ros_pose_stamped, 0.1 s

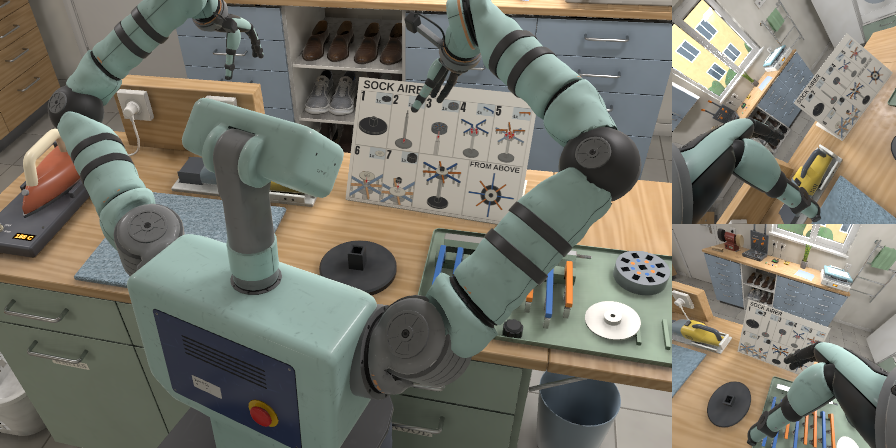R 463 -59 1327, -24 43 -87, 97 2 -26, 81, tips 13 -10 103, 18 89 104, 3 90 105. L 462 319 1328, 0 0 -100, -100 0 0, 81, tips 13 10 103, 18 -89 104, 3 -90 105. Base. Camera -454 -434 1879, 65 41 -64, 48 -87 -7
right_pose: {position: {x: 0.4633, y: -0.0588, z: 1.3268}, orientation: {x: -0.698, y: -0.669, z: -0.063, w: 0.246}}
right_gripper: {position: 0.0806}
right_thumb: {thumb_x: 0.0127, thumb_y: -0.0104, thumb_z: 0.1033}
right_index: {index_x: 0.0178, index_y: 0.0890, index_z: 0.1043}
right_middle: {middle_x: 0.0034, middle_y: 0.0896, middle_z: 0.1053}
left_pose: {position: {x: 0.4616, y: 0.3195, z: 1.3284}, orientation: {x: 0.707, y: -0.707, z: 0.001, w: 0.001}}
left_gripper: {position: 0.0806}
left_thumb: {thumb_x: 0.0127, thumb_y: 0.0103, thumb_z: 0.1033}
left_index: {index_x: 0.0178, index_y: -0.0890, index_z: 0.1043}
left_middle: {middle_x: 0.0034, middle_y: -0.0895, middle_z: 0.1052}
base: {forward: 0.0000, left: 0.0000, turn_left: 0.000}

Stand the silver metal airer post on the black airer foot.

right_pose: {position: {x: 0.4682, y: -0.0069, z: 1.2992}, orientation: {x: -0.684, y: -0.540, z: -0.106, w: 0.478}}
right_thumb: {thumb_x: 0.0126, thumb_y: -0.0103, thumb_z: 0.1033}
left_pose: {position: {x: 0.4616, y: 0.3193, z: 1.3286}, orientation: {x: 0.707, y: -0.707, z: 0.001, w: 0.001}}
